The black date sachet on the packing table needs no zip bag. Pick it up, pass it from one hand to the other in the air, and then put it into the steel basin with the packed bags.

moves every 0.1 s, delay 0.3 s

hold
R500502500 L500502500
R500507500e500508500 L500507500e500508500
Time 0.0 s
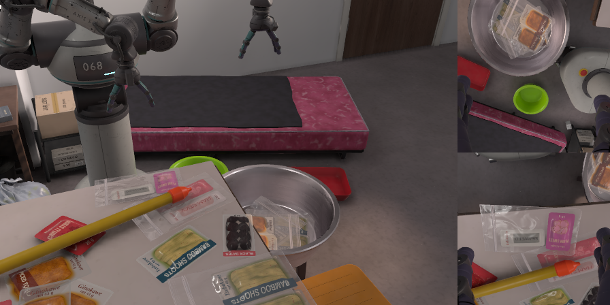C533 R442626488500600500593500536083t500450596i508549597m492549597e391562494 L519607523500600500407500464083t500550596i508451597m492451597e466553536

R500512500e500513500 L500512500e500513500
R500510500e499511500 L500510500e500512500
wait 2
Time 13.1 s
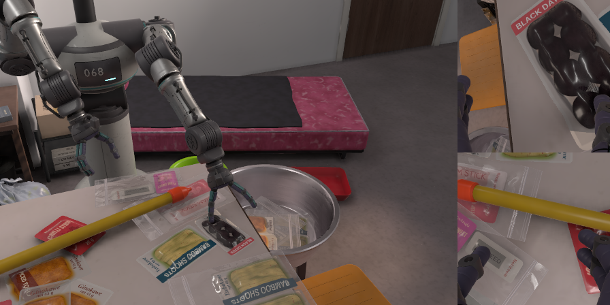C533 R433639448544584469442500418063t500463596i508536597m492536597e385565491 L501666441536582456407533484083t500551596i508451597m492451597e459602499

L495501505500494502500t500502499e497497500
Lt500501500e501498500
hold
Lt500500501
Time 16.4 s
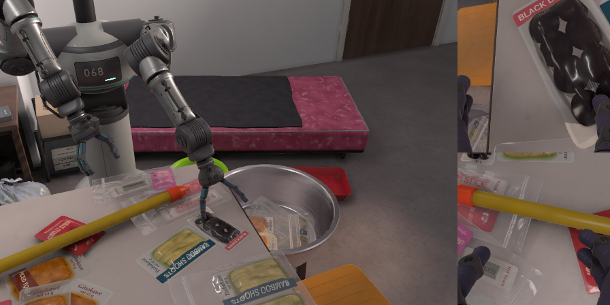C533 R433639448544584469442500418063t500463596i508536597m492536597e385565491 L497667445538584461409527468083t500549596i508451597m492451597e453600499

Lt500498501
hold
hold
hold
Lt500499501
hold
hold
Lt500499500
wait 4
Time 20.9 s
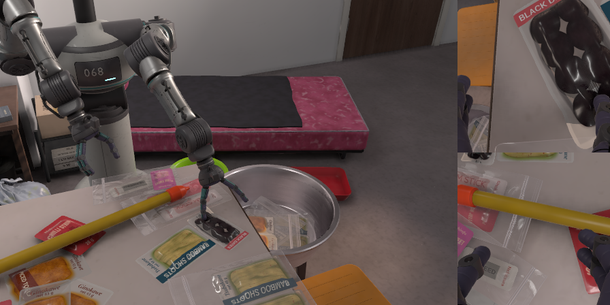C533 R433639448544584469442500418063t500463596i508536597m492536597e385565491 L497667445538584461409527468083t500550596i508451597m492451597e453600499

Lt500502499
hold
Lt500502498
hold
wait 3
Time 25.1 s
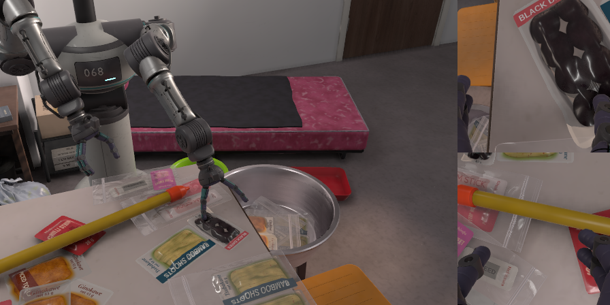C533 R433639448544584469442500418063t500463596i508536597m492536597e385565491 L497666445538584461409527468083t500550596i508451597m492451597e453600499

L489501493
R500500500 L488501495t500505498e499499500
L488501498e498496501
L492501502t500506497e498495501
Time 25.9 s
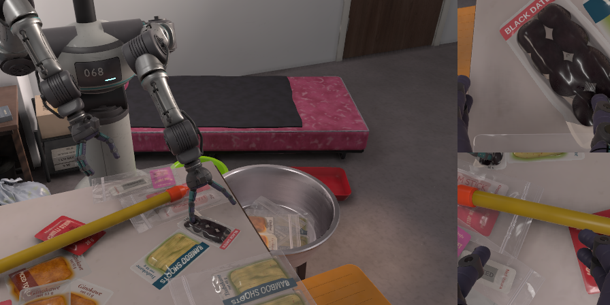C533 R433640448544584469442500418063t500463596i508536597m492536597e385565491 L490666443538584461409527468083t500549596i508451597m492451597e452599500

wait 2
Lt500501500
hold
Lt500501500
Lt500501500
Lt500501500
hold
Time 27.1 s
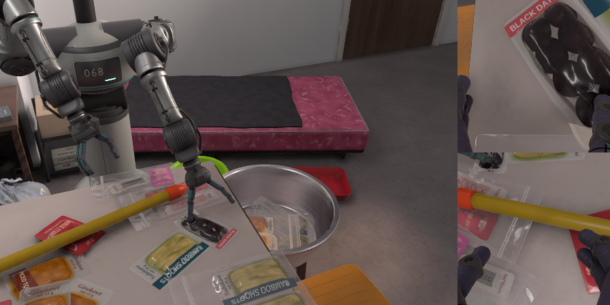C533 R433639448544584469442500418063t500463596i508536597m492536597e385565491 L490666444538584461409527468083t500550596i508451597m492451597e451598500

hold
hold
hold
hold
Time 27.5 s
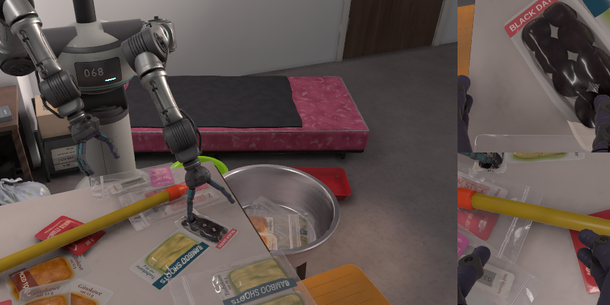C533 R433639448544584469442500418063t500463596i508536597m492536597e385565491 L490667444538584461409527468083t500550596i508451597m492451597e451598500

hold
hold
hold
hold
Lt500499500
Lt500499500
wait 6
Lt500500501
hold
hold
hold
hold
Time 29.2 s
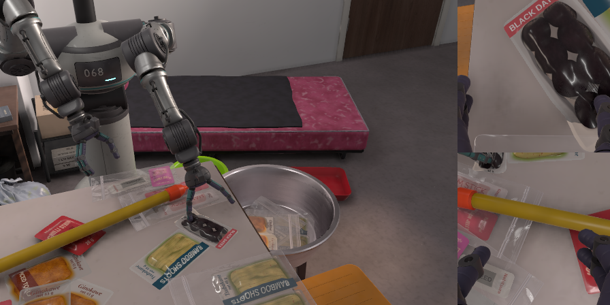C533 R433639448544584469442500418063t500463596i508536597m492536597e385565491 L490667444538584461409527468083t500550596i508451597m492451597e451598500

hold
hold
hold
Lt500500499
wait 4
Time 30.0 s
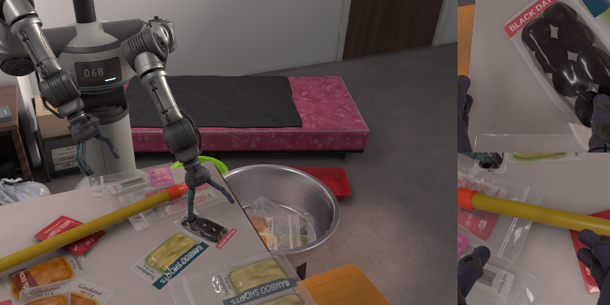C533 R433639448544584469442500418063t500463596i508536597m492536597e385565491 L490666444538584461409527468083t500550597i508451597m492451597e451598500

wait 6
Lt500500501
hold
Lt500499501
hold
hold
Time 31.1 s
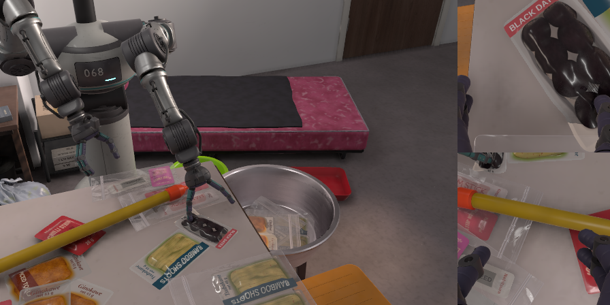C533 R433639448544584469442500418063t500463596i508536597m492536597e385565491 L490667444538584461409527468083t500550596i508451597m492451597e451598500

hold
hold
hold
hold
hold
Lt500500499
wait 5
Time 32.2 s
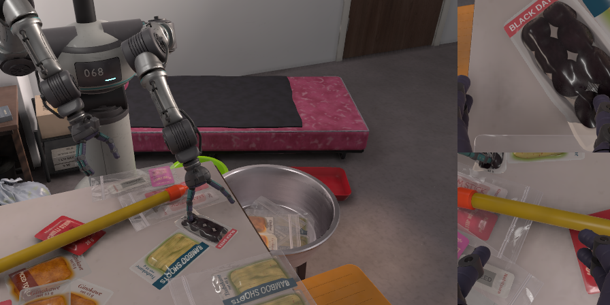C533 R433639448544584469442500418063t500463596i508536597m492536597e385565491 L490667444538584461409527468083t500550596i508451597m492451597e451598500

hold
Lt500500501
Lt500499501
hold
Lt500498501
hold
L500498501
L501491501
L502482502
L504472505500500502500t500501500
L507464509501501505500t500499499i500502500m500502500
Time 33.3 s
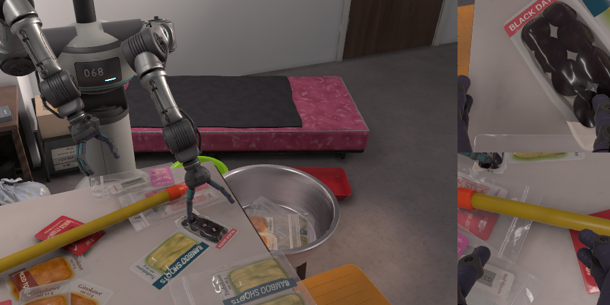C533 R433639448544584469442500418063t500463596i508536597m492536597e385565491 L489666444538584461409527468083t500549596i508451597m492451597e451597500

L512460515501502510500t500496499i500506500m500506500
R502500500 L516460521501502515500t500492499i500509500m500509500
R511501497499500499500 L519463527501503517500t500490500i500510500m500510500
R522503494 L520467531501503517500t500492500i500505500m500505500
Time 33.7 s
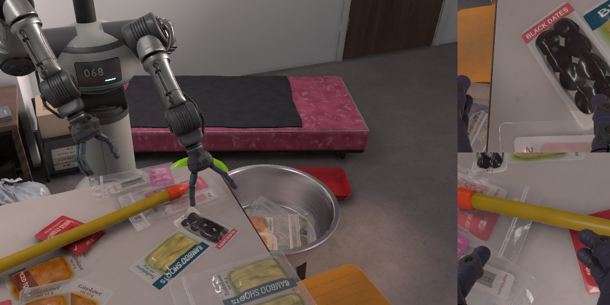C533 R433639448544584469442500418063t500463596i508536597m492536597e385565491 L491655446535585461408524469083t500548597i508451597m492451597e453588503

R534506491499499498500 L520473533501503517500t500489501i500508501m500508501
R542508490498499497500 L519478535501503517500t500504500i500501500m500501500
R544510490498499496500 L518483535501503517500t500502500i500503500m500503500
R544512490498498497500 L515486533501502517500t500501499i500502499m500502499
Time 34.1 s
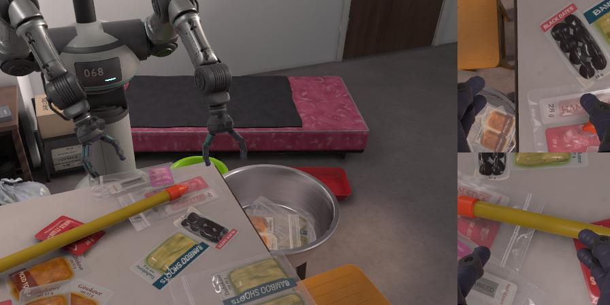C533 R438640447545583468442500418063t500463596i508536597m492536597e389568490 L499639457513592462404502473066t500539596i508461597m492461597e469572516

R544514491497498497500 L510490527502502514500t500497499
R542515495497498496500e522538495 L506494520501502510500t500490500i500506500m500506500
R535514497e512537491 L503497513501501507500t500476497i500518499m500518499
R527512497499500498500e507534492 L501498508501500505500t500499500i500501500m500501500
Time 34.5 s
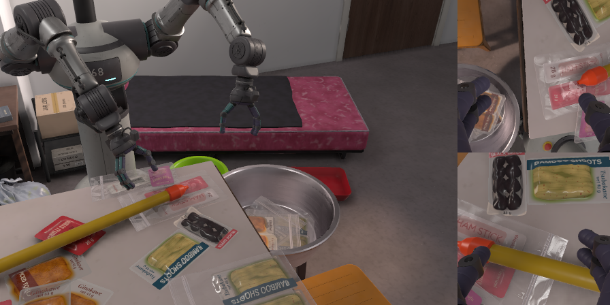C533 R456645442549581467444500417063t500463596i508536597m492536597e402579489 L506631472487592463405478477062t500538597i508465597m492465597e483568529

R519508498499500498500e504527494 Lt500506500i500495500m500495500
R512505498e502519497 Li500490500m500490500
R505502498499500499500e501509499
hold
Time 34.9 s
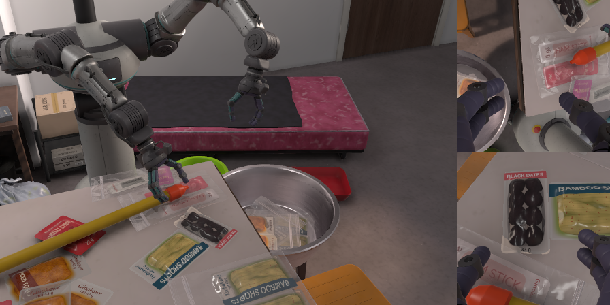C533 R472651440553578466445500416063t500463596i508536597m492536597e409595486 L507630478475590465408467478035t500522596i508476597m492476597e487569534

hold
hold
hold
hold
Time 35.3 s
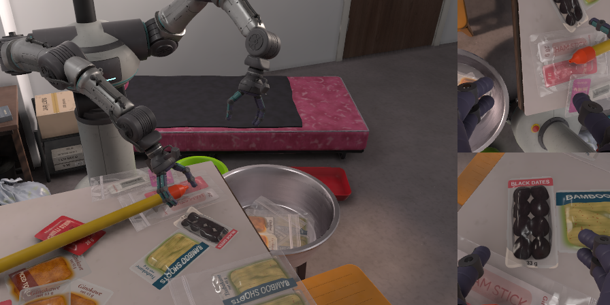C533 R475653440554577465446500416063t500463596i508536597m492536597e409600485 L507630478475590465409466478056t500534596i508466597m492466597e488569534

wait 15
R502508501t500502500i500499500m500499500
R504518502499499499500t500505500i500496500m500496500
R505526502t500505500i500495500m500495500
R505530502499499499500t500505500
R504525501t500518499i500487500m500487500
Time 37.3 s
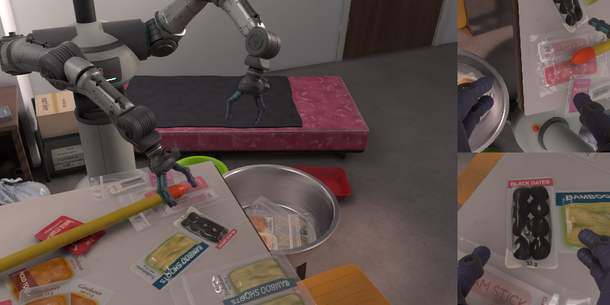C533 R475654440554577465446500416062t500463596i508536597m492536597e410601485 L507629478475590465409466478057t500535596i508466597m492466597e487569534

R502517500t500499500i500499500m500499500
R500510500t500501500i500496500m500496500
R499506500t500492500i500504500m500504500
Ri500503500m500503500
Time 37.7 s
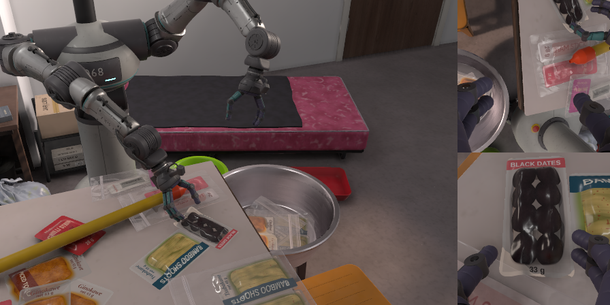C533 R478665441556575465447500415049t500470596i508531597m492531597e411614485 L507630478475590465409466478057t500535596i508466597m492466597e487569534

hold
Rt500499500
hold
hold
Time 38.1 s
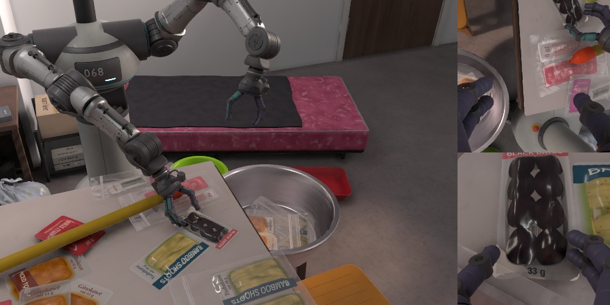C533 R477668441556575465447500415050t500469596i508530597m492530597e410617486 L507629478475590465409466478057t500535596i508466597m492466597e487569534

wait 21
R500500500t500503500i500498500m500498500
R500501500t500505500i500497500m500497500
Rt500501500i500499500m500499500
Rt500503500i500496500m500496500
Rt500503500i500495500m500495500
hold
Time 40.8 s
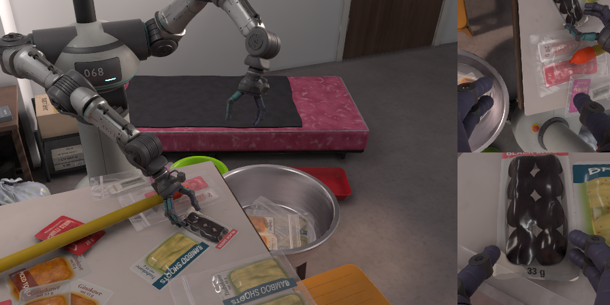C533 R477669441556575465447500415047t500471596i508529597m492529597e411618486 L507629478475590465409466478057t500535596i508466597m492466597e487569534

Rt500505500i500495500m500495500
Rt500505500i500495500m500495500
Rt500505500i500495500m500495500
Rt500505500i500495500m500495500
Rt500505500i500495500m500494500
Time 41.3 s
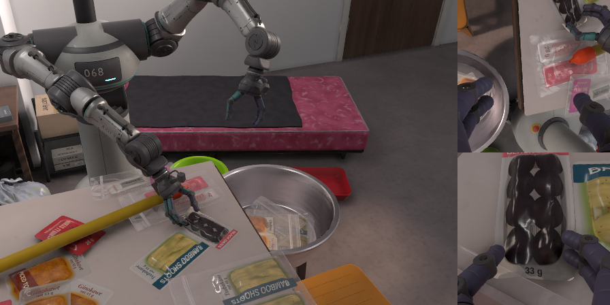C533 R477669441556575465447500415040t500474596i508524597m492525597e411618486 L507629478475590465409466478057t500535596i508466597m492466597e487569534

Rt500505500i500495500
Rt500505500i500494500m500494500
Rt500505500i500494500m500494500
Rt500506500i500494500m500494500
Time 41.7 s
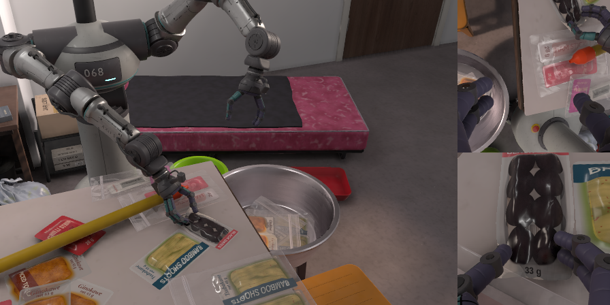C533 R477669441556575465447500415031t500478596i508520597m492522597e411618486 L507629478475590465409466478057t500535596i508466597m492466597e487569534

Rt500506500i500494500m500493500
Rt500506500i500494500m500493499
Rt500506500i500494500m500492499
Rt500507500i500494500m500492499
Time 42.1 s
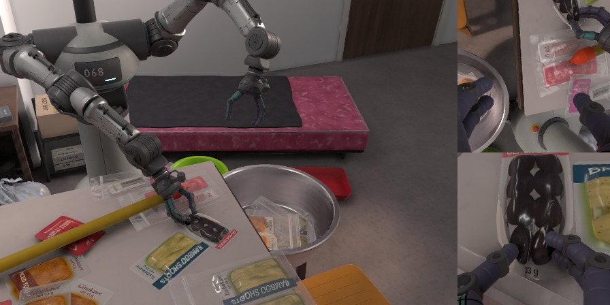C533 R477669441556575465447500415021t500483596i508514597m492518598e411618486 L507629478475590465409466478057t500535596i508466597m492466597e487569534

Rt500507499i500494499m500493499
Rt500507499i500493499m500493499
Rt500507499i500493499m500493499
Rt500506499m500494499
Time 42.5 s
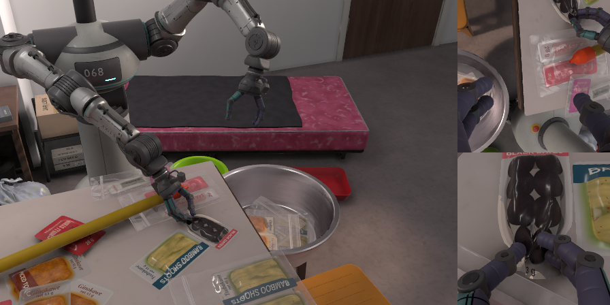C533 R477668441556575465447500415009t500489597i508507597m492512597e411618486 L507629478475590465409466478057t500535596i508466597m492466597e487569534

Rt500506500i500494500m500494500
Rt500506499m500494499
Rt500507499m500493499
Rm500492499
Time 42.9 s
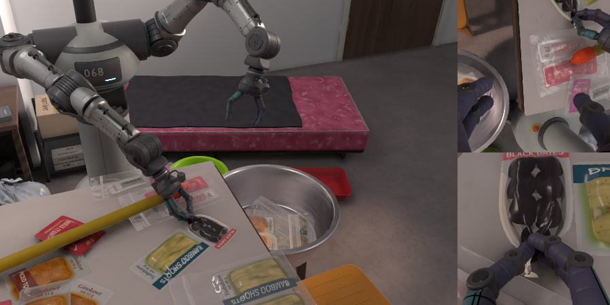C533 R477668441556575465447500415000t500495597i508501597m492507597e411618486 L507629478475590465409466478057t500535596i508466597m492466597e487569534

Ri500497498
Rt500508496i500494497m500493497
Rt500512494i500491495m500489495
Rt500516490i500488493m500486492
Rt500515491
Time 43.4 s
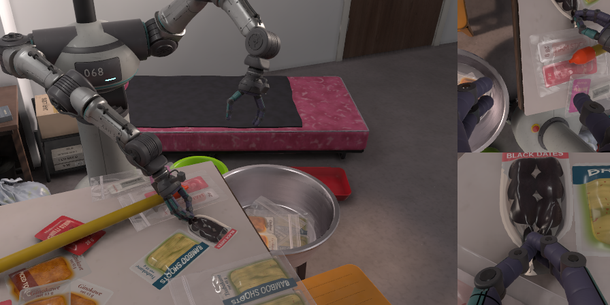C533 R477668440556575465447500415000t500497598i508501599m492506599e411618486 L507629478475590465409466478057t500535596i508466597m492466597e487569534

hold
Ri500491495m500483492
Rt500512493
hold
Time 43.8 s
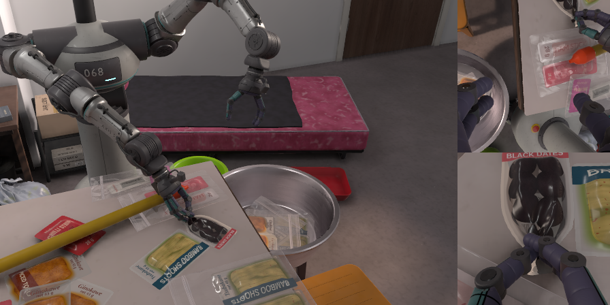C533 R477668440556575465447499415000t500499597i508498597m492509600e410618486 L507629478475590465409466478057t500535596i508466597m492466597e487569534

hold
hold
hold
hold
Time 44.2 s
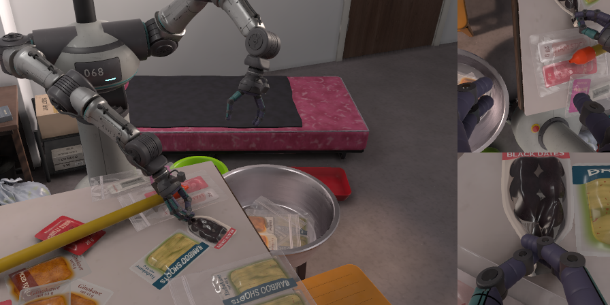C533 R477668440556575465447499415000t500501596i508497596m492506599e411618486 L507629478475590465409466478057t500535596i508466597m492466597e487569534

hold
Rm500487494
hold
hold
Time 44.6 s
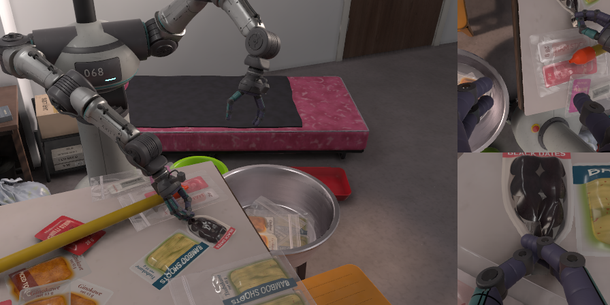C533 R477668440556575465447500415000t500501596i508497596m492505598e411618486 L507629478475590465409466478057t500535596i508466597m492466597e487569534

hold
hold
hold
hold
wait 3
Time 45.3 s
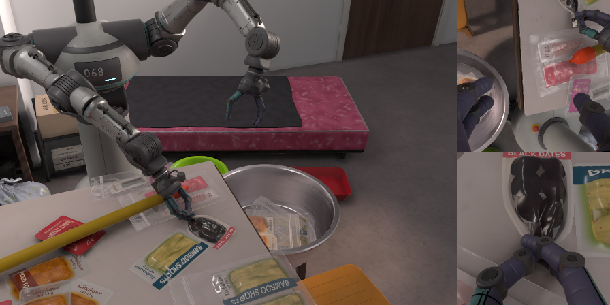C533 R477668440556575465447499415000t500501596i508497596m492505598e411618486 L507629478475590465409466478057t500535596i508466597m492466597e487569534

hold
hold
hold
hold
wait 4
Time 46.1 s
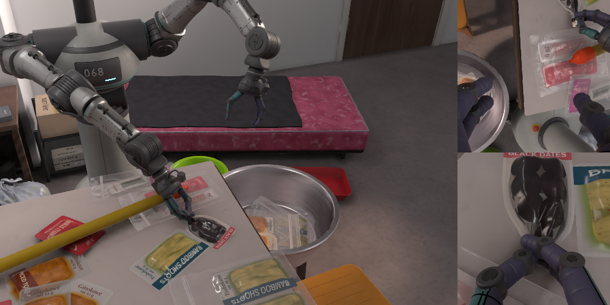C533 R478668440556575465447500415000t500501596i508497596m492504598e411618486 L507629478475590465409466478057t500535596i508466597m492466597e487569534

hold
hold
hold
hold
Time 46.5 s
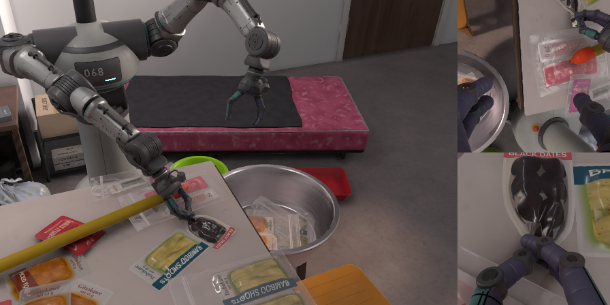C533 R478668440556575465447500415000t500501596i508497596m492504598e411618486 L507629478475590465409466478057t500535596i508466597m492466597e487569534

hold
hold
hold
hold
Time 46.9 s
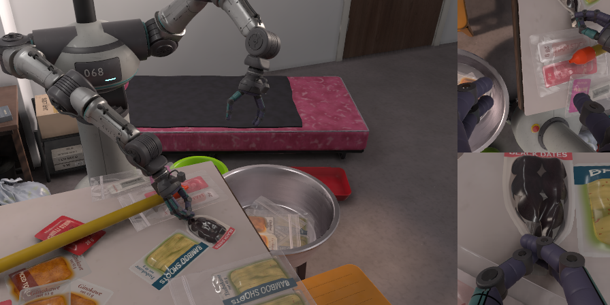C533 R477668440556575465447500415000t500501596i508496596m492504598e411618486 L507629478475590465409466478057t500535596i508466597m492466597e487569534

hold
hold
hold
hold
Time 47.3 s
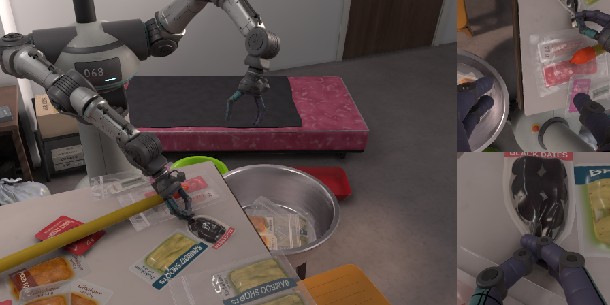C533 R477668440556575465447500415000t500501596i508496596m492503597e411618486 L507629478475590465409466478057t500535596i508466597m492466597e487569534

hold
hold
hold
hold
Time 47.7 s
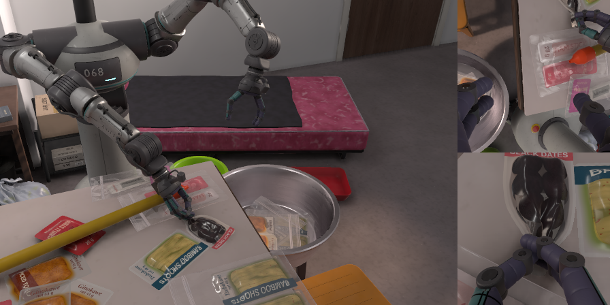C533 R477668440556575465447500415000t500501596i508496596m492503597e411618486 L507629478475590465409466478057t500535596i508466597m492466597e487569534

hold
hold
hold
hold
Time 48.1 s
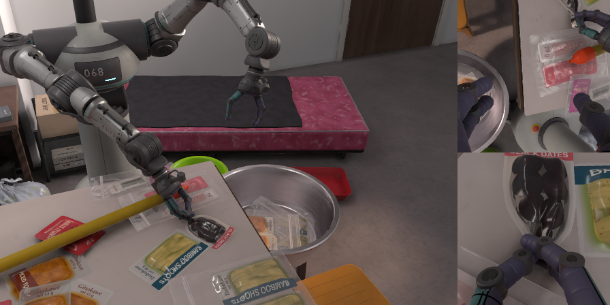C533 R477668440556575465447500415000t500501596i508496596m492503597e411618486 L507629478475590465409466478057t500535596i508466597m492466597e487569534

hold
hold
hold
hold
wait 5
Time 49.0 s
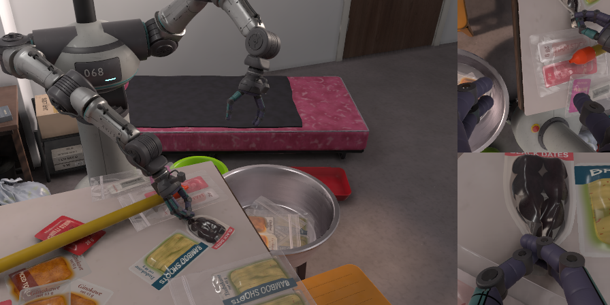C533 R477668441556575465447500415000t500501596i508496596m492503597e411618486 L507629478475590465409466478057t500535596i508466597m492466597e487569534

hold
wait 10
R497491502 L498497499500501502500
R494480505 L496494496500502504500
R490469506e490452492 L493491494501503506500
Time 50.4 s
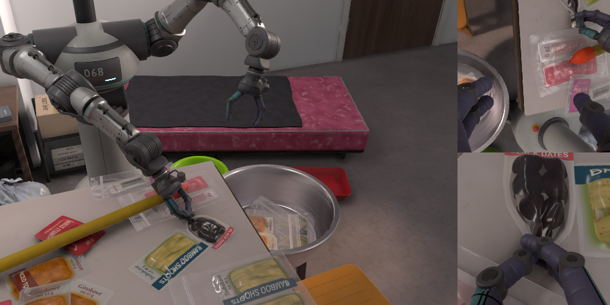C533 R477668441556575465447500415000t500501596i508496596m492503597e411618486 L507629478475590465409466478057t500535596i508466597m492466597e487569534

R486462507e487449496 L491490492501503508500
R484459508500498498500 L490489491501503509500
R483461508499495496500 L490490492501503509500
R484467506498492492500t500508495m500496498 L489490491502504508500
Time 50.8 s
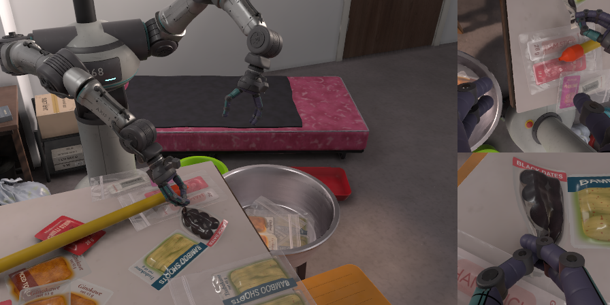C533 R474659443556575465447500415000t500501596i508496596m492500596e408604483 L505627476468589467410460480057t500535596i508466597m492466597e488570533

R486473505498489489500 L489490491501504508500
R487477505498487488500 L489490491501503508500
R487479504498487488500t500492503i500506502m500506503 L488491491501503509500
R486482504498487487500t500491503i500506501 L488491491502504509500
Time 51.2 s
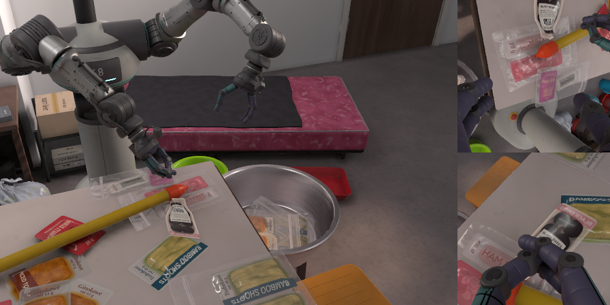C533 R468643445565569468455502411000t500506594i508495595m492495594e399586482 L500622473455584471415449484057t500535596i508466597m492466597e488573530

R486485504497487487500m500505502 L488491491501504508500
R487487503497487487500t500494502i500504501 L487492491501503508500
R487488503498487487500 L486492491501503509500
R487491502498488487500 L485493491502503509500
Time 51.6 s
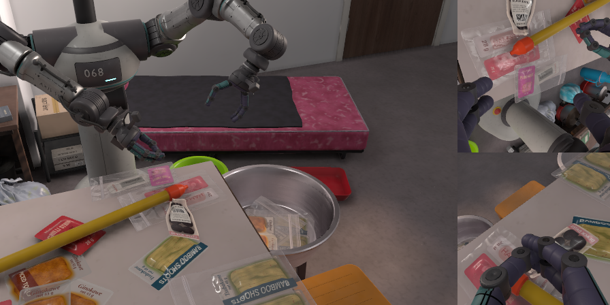C533 R462634448582554481474506404000t500504594i508497596m492497595e382585474 L495618469443578475422439487057t500535596i508466597m492466597e489577526

R486493502497488487500 L485493491501504508500
R486495502497487488500 L486493491501504508500
R487497502497487487500 L485493491501503508500
R487500502497487487500m500505502 L484494491501503509500
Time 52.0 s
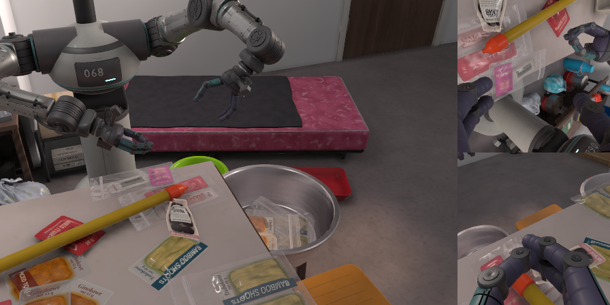C533 R457629449593537496493505400000t500504593i508498595m492497595e366601466 L489615465432571480430430489057t500535596i508466597m492466597e488581521

R487503502497488487500 L484494490501503508500
R489504502498490489500i500504502 L486495491501503507500
R492504502498492491500 L489496494501502506500
R495503502498494493500t500494503 L492497496501502504500
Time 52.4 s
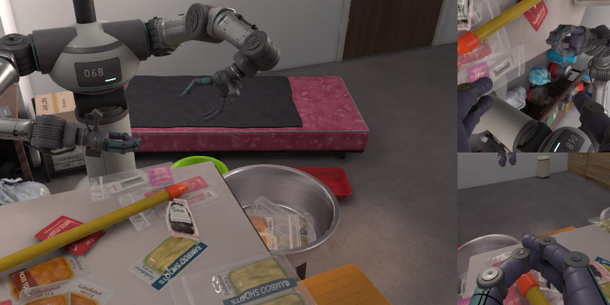C533 R451629450597521511511501401000t500504593i508498595m492497595e358622467 L483612461424563484437422491057t500535596i508466597m492466597e486587516

R497502502499496496500t500494502 L495498498500501502500
R498501501i500505502
L499499500500500501500
L500500500
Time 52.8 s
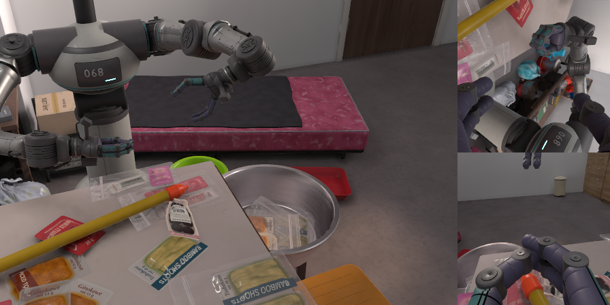C533 R447630451597508523523495403000t500503593i508497595m492497595e358631469 L477611458418556488444417492057t500535596i508466597m492466597e484595510

hold
hold
hold
R500500500t500494502
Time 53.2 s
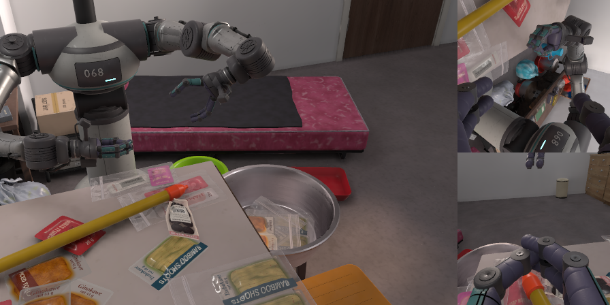C533 R447631451597507524524495403000t500503593i508497595m492497595e358632470 L477610458418555488445417492057t500535596i508466597m492466597e484595510

hold
Rm500506503
Rm500505502
hold
Rt500495502
hold
Ri500505502
hold
hold
hold
hold
hold
Rm500506503
Ri500506503
Rt500495502
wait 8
Rt500494502
Rm500507503
Ri500507503
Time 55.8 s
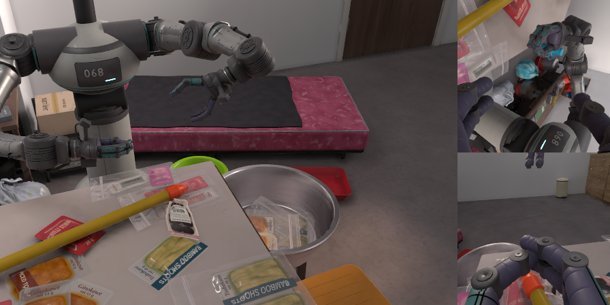C533 R447631451597507524524495403000t500502592i508496594m492496594e358632470 L477610458418555488445417492057t500535596i508466597m492466597e484595510

hold
hold
Rt500495502
hold
hold
hold
Rm500507504
hold
Ri500507504
Rt500494502i500508504m500508504
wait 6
Rt500494501
hold
Ri500508504
Rt500497500i500507503m500507503
